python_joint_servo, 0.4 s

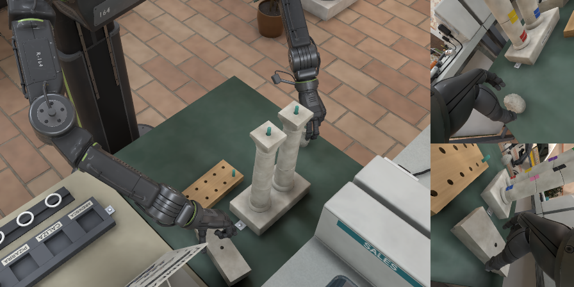R joints 59 35 -80 51 110 -33 -87, 657 -234 59, 39 -12 -91, 30 95 0, 51, tips 13 -4 105, 14 83 105, 5 36 68, -9 34 55, -18 33 49. L joints 70 39 -102 72 73 -25 13, 613 192 66, 0 0 -100, -86 51 0, 56, tips 13 -5 105, 20 -73 106, 6 -74 105, -8 -34 55, -18 -33 50. Torso joints 756. Base. Camera 998 -637 1067, -42 48 -77, 76 66 0
right.servo_j([1.036, 0.606, -1.400, 0.896, 1.913, -0.573, -1.512])
right.gripper.move(0.051)
right.move_thumb(0.013, -0.004, 0.105)
right.move_index(0.014, 0.083, 0.105)
right.move_middle(0.005, 0.036, 0.068)
right.move_ring(-0.009, 0.034, 0.055)
right.move_little(-0.018, 0.033, 0.049)
left.servo_j([1.229, 0.681, -1.785, 1.256, 1.282, -0.441, 0.219])
left.gripper.move(0.056)
left.move_thumb(0.013, -0.005, 0.105)
left.move_index(0.020, -0.073, 0.106)
left.move_middle(0.006, -0.074, 0.105)
left.move_ring(-0.008, -0.034, 0.055)
left.move_little(-0.018, -0.033, 0.050)
torso.move(0.756)
base.move(0.000, 0.000, 0.000)

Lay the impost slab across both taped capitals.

right.gripper.move(0.081)
right.move_thumb(0.013, -0.010, 0.104)
right.move_index(0.019, 0.089, 0.105)
right.move_middle(0.005, 0.089, 0.105)
right.move_little(-0.018, 0.033, 0.050)
left.move_little(-0.017, -0.033, 0.050)
